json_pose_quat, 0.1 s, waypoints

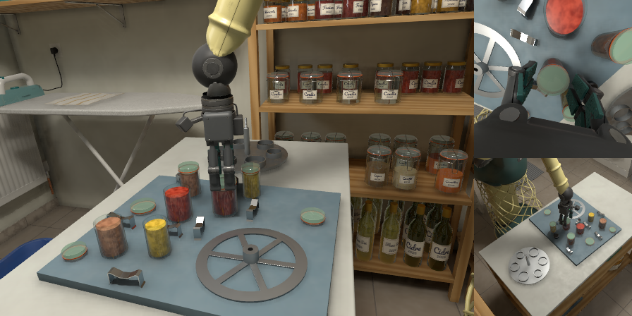R 698 -177 107, 1 0 -100, 7 -100 0, 67. Base. Camera 614 481 410, 7 -93 -37, -100 -6 -6
{"arm": {"position": [0.698, -0.177, 0.107], "rotation": [0.000, 0.999, 0.038, 0.003], "gripper": 0.067}, "base": [0.000, 0.000, 0.000]}

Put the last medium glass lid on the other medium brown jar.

{"arm": {"position": [0.695, -0.176, 0.115], "rotation": [-0.001, 0.999, 0.035, 0.006]}}
